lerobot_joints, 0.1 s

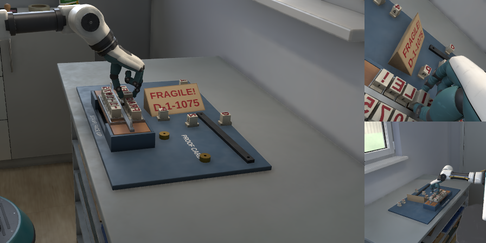R joints 3 54 88 47 -55 11, 457 -552 91, 0 -1 -100, 98 -18 0, 10, tips 15 29 124, 16 62 125, 7 45 63, -10 42 56, -22 42 51. Torso joints 412. Base. Camera 1 -1655 548, 45 79 -41, 88 -47 5
{"j1.pos": 3.2, "j2.pos": 53.9, "j3.pos": 88.1, "j4.pos": 46.7, "j5.pos": -55.2, "j6.pos": 11.0, "grip.pos": 10, "thumb_x.pos": 15.3, "thumb_y.pos": 29.1, "thumb_z.pos": 124.0, "index_x.pos": 15.7, "index_y.pos": 62.3, "index_z.pos": 124.9, "middle_x.pos": 6.6, "middle_y.pos": 45.3, "middle_z.pos": 62.7, "ring_x.pos": -9.9, "ring_y.pos": 42.1, "ring_z.pos": 56.2, "little_x.pos": -21.7, "little_y.pos": 41.6, "little_z.pos": 50.6, "t1.pos": 411.6, "forward.pos": 0.0, "left.pos": 0.0, "turn_left.pos": 0.0}

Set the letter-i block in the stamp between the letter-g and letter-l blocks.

{"j1.pos": 3.4, "j2.pos": 53.1, "j3.pos": 87.3, "j4.pos": 46.3, "j5.pos": -54.8, "j6.pos": 10.3, "grip.pos": 0, "thumb_x.pos": 16.3, "thumb_y.pos": 42.2, "thumb_z.pos": 120.6, "index_x.pos": 17.5, "index_y.pos": 50.0, "index_z.pos": 120.9, "middle_x.pos": 6.6, "middle_y.pos": 44.9, "middle_z.pos": 63.1, "ring_x.pos": -10.0, "ring_y.pos": 42.2, "ring_z.pos": 56.1, "little_x.pos": -21.3, "little_y.pos": 41.6, "little_z.pos": 50.4, "t1.pos": 411.6, "forward.pos": 0.0, "left.pos": 0.0, "turn_left.pos": 0.0}
